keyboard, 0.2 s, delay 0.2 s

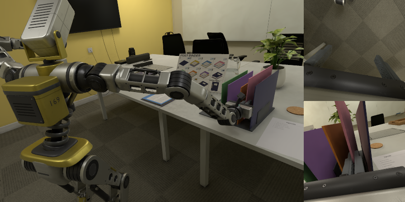R 431 408 797, 75 2 66, 66 0 -75, 4. L -615 273 1128, 0 100 0, -95 0 31, 110. Base. Camera 548, -4 40 91, 99 10 0

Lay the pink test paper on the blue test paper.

R> a6 r44 s6 x4
